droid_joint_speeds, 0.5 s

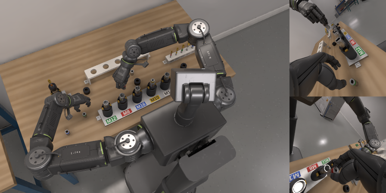R joints 102 19 -103 99 127 -52 -50, 399 76 209, 0 -1 -100, -44 90 -1, 13, tips 13 23 104, 20 48 105, 5 49 105, -9 36 47, -18 35 43. L joints 86 78 -103 108 119 -52 -64, 427 289 112, 0 -1 -100, -21 98 -1, 37, tips 13 -15 104, 20 -64 105, 6 -64 105, -9 -34 56, -18 -33 50. Torso joints 774. Base. Camera -158 322 1284, 38 -26 -89, -48 -88 5

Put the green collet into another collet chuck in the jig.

[-0.07, -0.06, 0.00, -0.02, -0.04, 0.02, -0.03, 1.00, 0.000, 0.000, 0.000, 0.000, 0.000, 0.000, 0.000, 0.000, 0.000, 0.000, 0.000, 0.000, 0.000, 0.000, 0.000, -0.11, -0.03, -0.02, -0.05, -0.01, 0.13, -0.04, 0.54, 0.000, 0.000, 0.000, 0.000, 0.000, 0.000, 0.000, 0.000, 0.000, 0.000, 0.000, 0.000, 0.000, 0.000, 0.000, 0.000, 0.000, 0.000, 0.000]
